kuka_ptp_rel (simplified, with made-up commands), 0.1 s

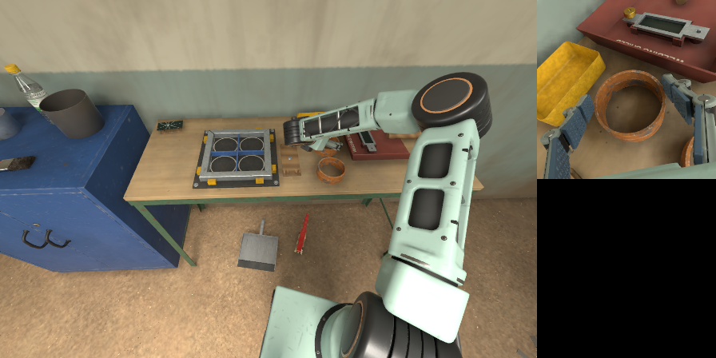R joints 14 64 54 101 -121 75 -54, 681 99 873, 70 -38 -60, -48 -88 0, 98. Torso joints 326. Base. Camera -8 154 1455, 59 16 -79, 26 -97 0

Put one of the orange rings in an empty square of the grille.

PTP_REL {A1 0.11, A2 -0.58, A3 0.26, A4 0.26, A5 0.49, A6 0.03, A7 -0.19}
GRIP(89.3)
